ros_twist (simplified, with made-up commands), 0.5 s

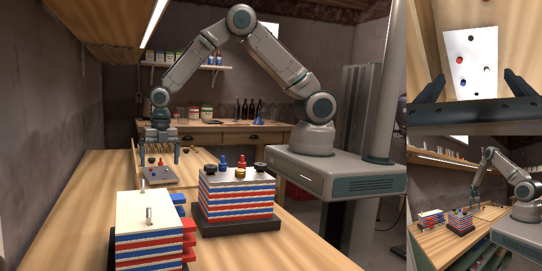R 576 -123 929, 1 0 -100, -99 -10 -1, 107. Base. Camera 680 756 1180, -28 -95 -17, -96 27 4

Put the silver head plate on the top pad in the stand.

twist: {linear: {x: 0.000, y: 0.000, z: -0.062}, angular: {x: 0.00, y: 0.00, z: 0.00}}
gripper: {position: 0.107}
cmd_vel: {linear: {x: 0.000, y: 0.000}, angular: {z: 0.000}}
